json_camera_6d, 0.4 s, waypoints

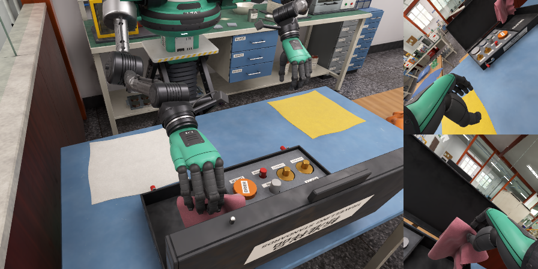R 20 119 458, 17 97 18, 35 11 -93, 0, tips 13 43 122, 17 58 125, 4 58 125, -13 52 122, -28 54 109. L 288 -176 873, 0 81 59, -30 -56 77, 55, tips 15 -12 125, 21 -81 125, 4 -82 125, -13 -82 121, -28 -85 109. Base. Camera 546, 1 -79 -61
{"right": {"position": [0.020, 0.119, 0.458], "rotation": [0.920, -0.225, 0.320, 0.351, 0.112, -0.930], "gripper": 0.000, "thumb": [0.013, 0.043, 0.122], "index": [0.017, 0.058, 0.125], "middle": [0.004, 0.058, 0.125], "ring": [-0.013, 0.052, 0.122], "little": [-0.028, 0.054, 0.109]}, "left": {"position": [0.288, -0.176, 0.873], "rotation": [-0.955, 0.175, -0.238, -0.296, -0.562, 0.772], "gripper": 0.055, "thumb": [0.015, -0.012, 0.125], "index": [0.021, -0.081, 0.125], "middle": [0.004, -0.082, 0.125], "ring": [-0.013, -0.082, 0.121], "little": [-0.028, -0.085, 0.109]}, "base": [0.000, 0.000, 0.000]}

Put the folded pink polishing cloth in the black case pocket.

{"right": {"position": [0.023, 0.144, 0.463], "rotation": [0.908, -0.243, 0.343, 0.380, 0.129, -0.916], "gripper": 0.000, "thumb": [0.019, 0.069, 0.109], "index": [0.020, 0.040, 0.118], "middle": [0.004, 0.049, 0.121], "ring": [-0.013, 0.052, 0.122], "little": [-0.028, 0.054, 0.109]}, "left": {"position": [0.288, -0.176, 0.873], "rotation": [-0.955, 0.175, -0.238, -0.296, -0.562, 0.772], "gripper": 0.055, "thumb": [0.015, -0.012, 0.125], "index": [0.021, -0.082, 0.125], "middle": [0.004, -0.082, 0.125], "ring": [-0.012, -0.082, 0.121], "little": [-0.028, -0.084, 0.109]}, "base": [0.000, 0.000, 0.000]}
